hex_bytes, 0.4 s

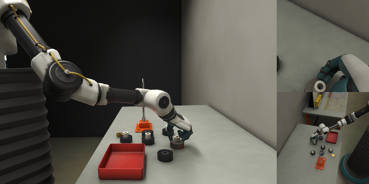R 153 302 724, -6 94 34, 99 0 17, 35, tips 15 21 125, 24 71 126, 6 71 126, -10 40 66, -21 39 60. Base. Camera 344, 0 14 99, 100 3 0

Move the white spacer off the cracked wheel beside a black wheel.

800800800800800800F897FE8107F67F67DF7F88007F57F5800800800800800800800800800
